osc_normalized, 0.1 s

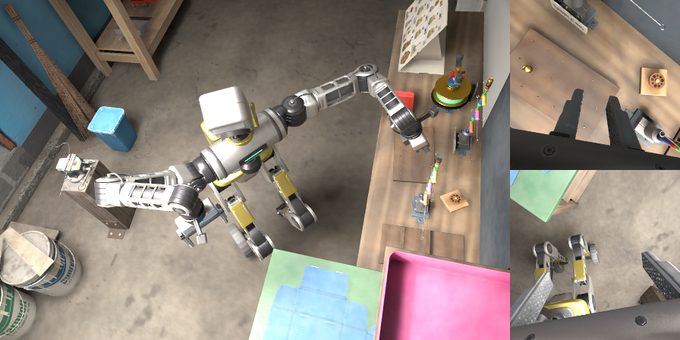R 298 -272 353, 0 0 -100, 0 -100 0, 110. L 412 507 177, 19 42 -89, 92 -40 0, 29. Base. Camera 863 -241 1388, -52 16 -84, 55 82 -19

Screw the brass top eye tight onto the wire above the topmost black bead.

[0.000, 0.000, 0.000, 0.000, 0.000, 0.000, -1.00, -0.035, 0.045, -0.045, -0.028, 0.006, 0.115, 0.46, 0.000, 0.000, 0.000]
